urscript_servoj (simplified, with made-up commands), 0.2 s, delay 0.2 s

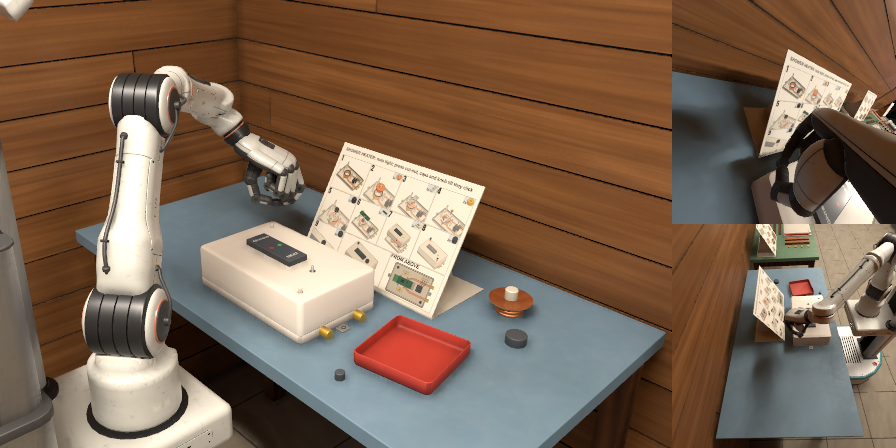R joints -40 22 88 -66 87 74, 606 274 137, 1 -3 -100, 68 -73 3, 5, tips 24 47 154, 26 81 157, 9 64 89, -14 61 79, -31 60 71. Torso joints 441. Base. Camera -384 -929 787, 64 65 -41, 72 -70 2
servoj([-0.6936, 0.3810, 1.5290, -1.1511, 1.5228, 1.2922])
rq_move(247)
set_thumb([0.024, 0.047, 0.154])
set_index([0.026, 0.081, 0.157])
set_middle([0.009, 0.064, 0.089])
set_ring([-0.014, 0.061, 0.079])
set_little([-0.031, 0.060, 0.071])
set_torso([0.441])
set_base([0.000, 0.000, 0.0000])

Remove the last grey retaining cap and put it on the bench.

servoj([-0.6606, 0.6304, 1.2412, -1.0863, 1.4078, 1.1615])
rq_move(255)
set_thumb([0.028, 0.072, 0.141])
set_index([0.030, 0.058, 0.143])
set_middle([0.009, 0.064, 0.088])
set_little([-0.031, 0.059, 0.072])
set_base([0.000, 0.000, 0.0001])
